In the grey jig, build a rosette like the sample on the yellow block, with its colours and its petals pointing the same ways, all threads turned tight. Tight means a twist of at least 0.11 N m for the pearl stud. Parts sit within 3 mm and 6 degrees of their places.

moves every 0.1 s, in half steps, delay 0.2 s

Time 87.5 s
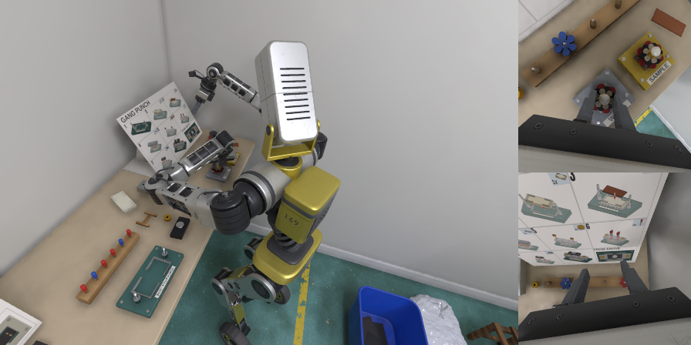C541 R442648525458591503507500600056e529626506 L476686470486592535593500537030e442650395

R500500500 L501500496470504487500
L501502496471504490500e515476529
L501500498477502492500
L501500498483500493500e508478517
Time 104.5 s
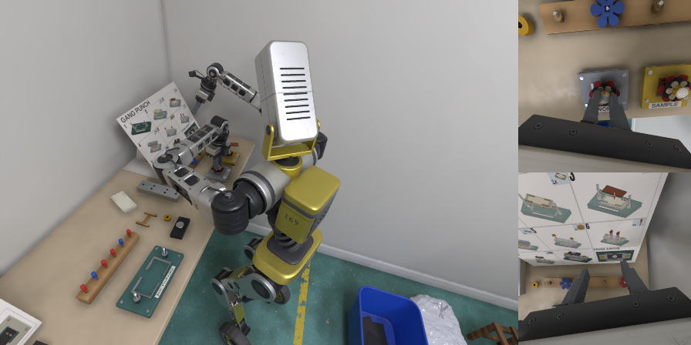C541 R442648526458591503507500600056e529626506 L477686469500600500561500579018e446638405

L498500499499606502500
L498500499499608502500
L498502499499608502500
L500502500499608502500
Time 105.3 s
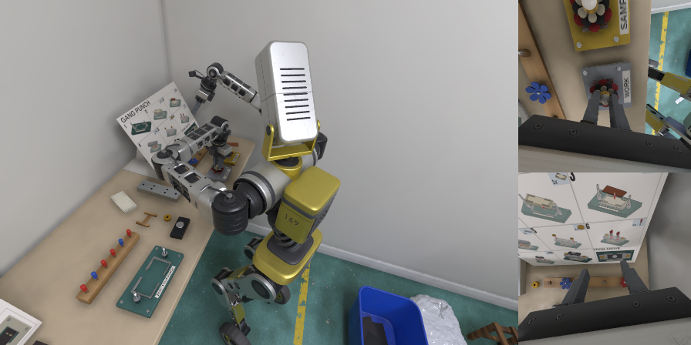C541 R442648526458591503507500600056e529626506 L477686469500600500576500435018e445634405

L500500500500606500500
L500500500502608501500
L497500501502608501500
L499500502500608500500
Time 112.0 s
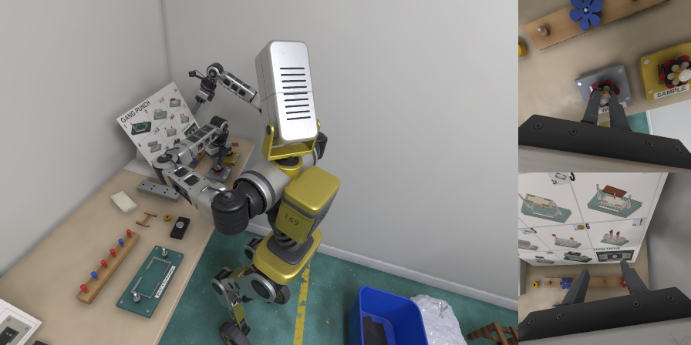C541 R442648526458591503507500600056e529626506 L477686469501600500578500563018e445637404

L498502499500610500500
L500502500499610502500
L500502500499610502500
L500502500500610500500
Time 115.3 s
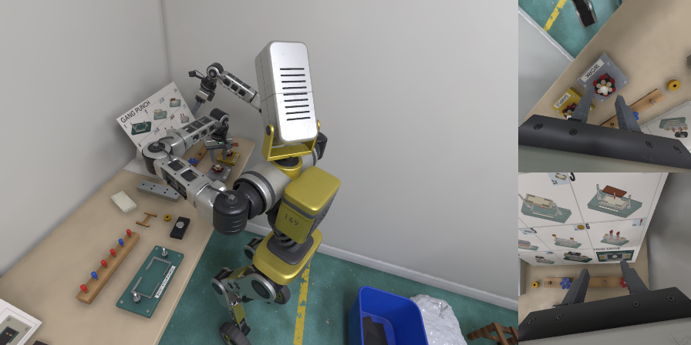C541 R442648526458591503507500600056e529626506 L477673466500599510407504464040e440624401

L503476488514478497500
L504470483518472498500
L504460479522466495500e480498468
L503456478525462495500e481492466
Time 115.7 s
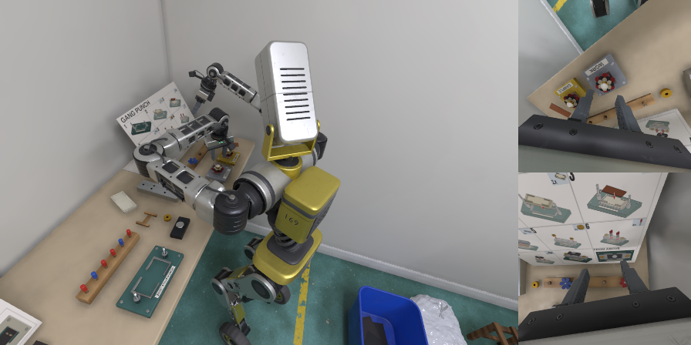C541 R442648526458591503507500600056e529626506 L478667463499597523416512447040e436622394

L501460479522464495500e485486471
L504466483518470498500e490492482
L503476488514478497500e493494486
L501484491508486498500
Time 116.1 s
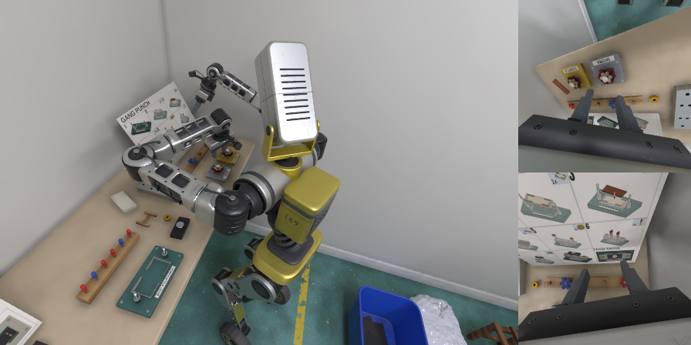C541 R442649526458591503507500600056e529626506 L479659459495593537431523432040e433621388

L499492494503492499500
hold
L500502500500500500500
hold
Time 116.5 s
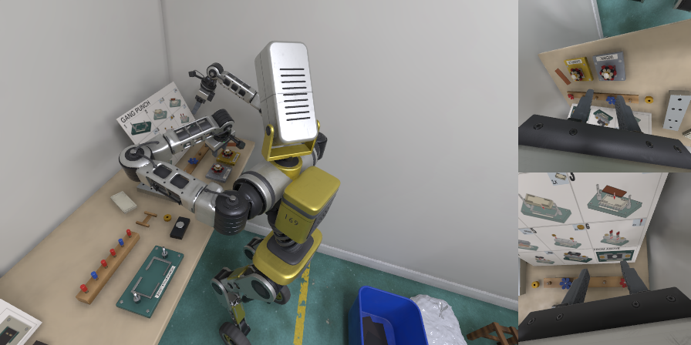C541 R442648526458591503507500600056e529626506 L479656457492591541438528427040e432619386

hold
hold
hold
hold
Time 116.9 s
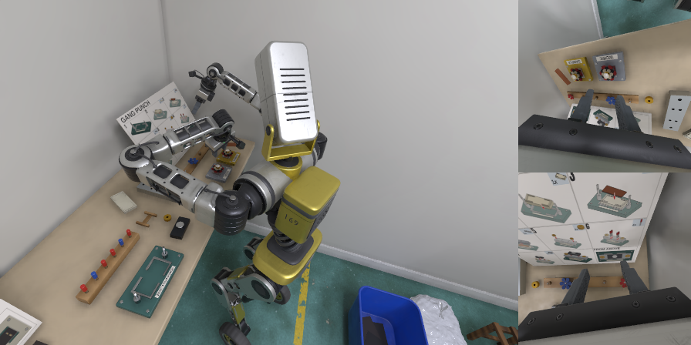C541 R442648526458591503507500600056e529626506 L479656457492591541438528427040e432619386

hold
hold
hold
hold
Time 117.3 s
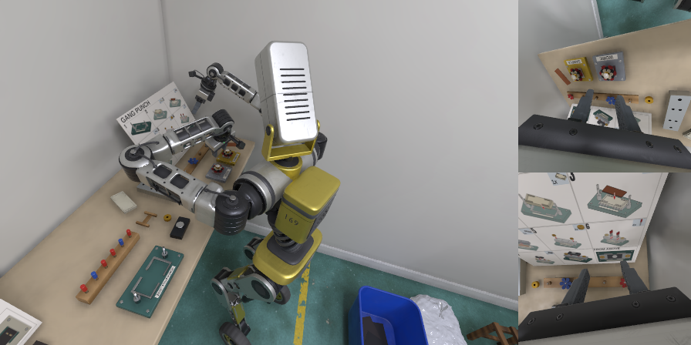C541 R442648526458591503507500600056e529626506 L479656457492591541438528427040e432619386

hold
hold
hold
hold
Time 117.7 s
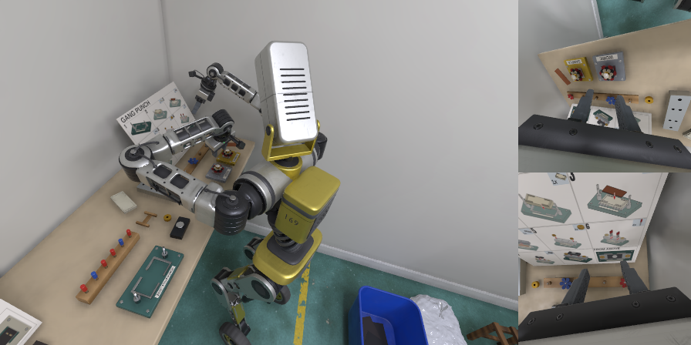C541 R442648526458591503507500600056e529626506 L479656457492591541438528427040e432619386

done
